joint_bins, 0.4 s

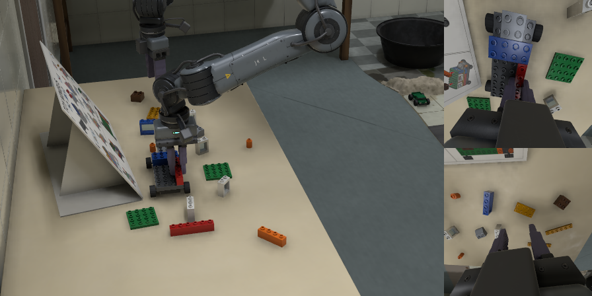R joints -31 23 -30 121 -14 -82 50, 170 -140 127, 0 0 -100, 0 -100 0, 45. L joints -18 18 -14 98 -40 -71 -51, 268 212 51, 0 0 -100, -95 31 0, 14. Torso joints 697. Base. Camera 806 1546 925, -38 -78 -50, -89 45 -3

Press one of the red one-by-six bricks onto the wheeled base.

128 128 128 128 128 128 128 121 128 127 129 128 127 128 128 80 128 128 128 128
